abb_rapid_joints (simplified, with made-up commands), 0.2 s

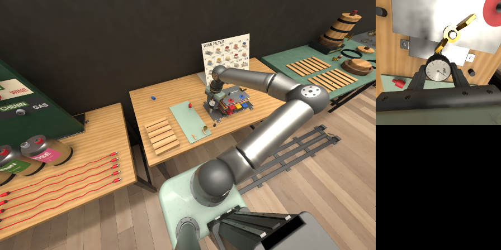R joints -95 -64 -99 111 -66 73 -87, 443 -248 77, -1 3 -100, -96 -29 0, 48. Torso joints 498. Base. Camera -3 121 677, 51 -23 -83, -41 -91 0
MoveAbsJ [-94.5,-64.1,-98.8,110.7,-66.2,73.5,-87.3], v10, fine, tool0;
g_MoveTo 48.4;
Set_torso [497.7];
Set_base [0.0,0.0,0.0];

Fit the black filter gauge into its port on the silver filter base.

MoveAbsJ [-95.2,-60.5,-102.0,110.8,-63.4,69.1,-62.7], v80, fine, tool0;
g_MoveTo 37.9;
Set_base [0.0,0.1,0.0];
